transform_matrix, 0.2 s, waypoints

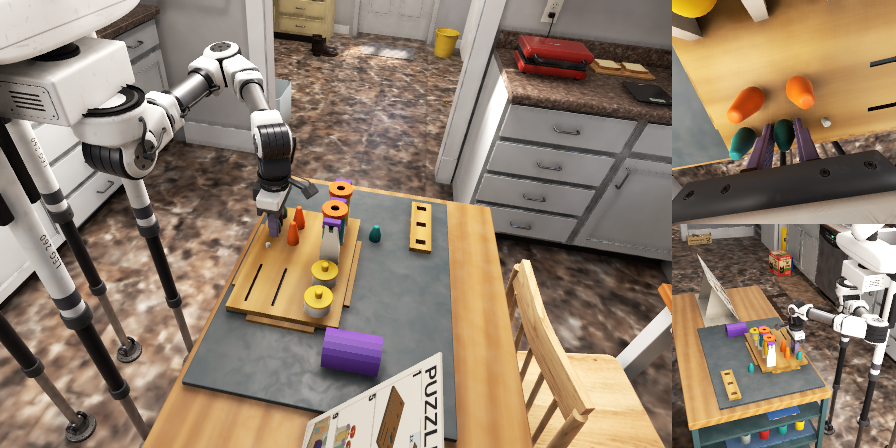R 532 56 45, 0 1 -100, 0 -100 -1, 27. Base. Camera 748 -619 672, -9 75 -66, 98 17 7
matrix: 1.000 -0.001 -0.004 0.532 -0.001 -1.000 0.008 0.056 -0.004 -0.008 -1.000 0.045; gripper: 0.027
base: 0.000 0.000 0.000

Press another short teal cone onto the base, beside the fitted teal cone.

matrix: 1.000 0.003 -0.006 0.532 0.003 -1.000 0.007 0.056 -0.006 -0.007 -1.000 0.045; gripper: 0.043
base: 0.000 0.000 0.001
